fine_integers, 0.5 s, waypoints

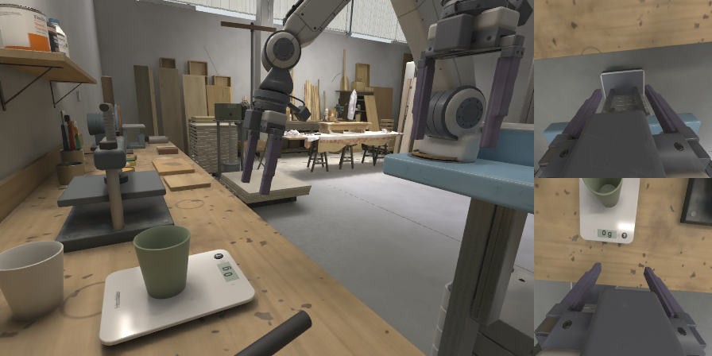R 696 -285 163, 20 0 -98, 0 -100 0, 80. L 528 -29 277, 0 0 -100, 0 -100 0, 80. Camera 909 191 307, -44 -86 -25, -89 45 2
69551,-28531,16297,-31232,10,-3221,8000,52788,-2870,27670,31404,-27,-2,8000

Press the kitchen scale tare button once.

done
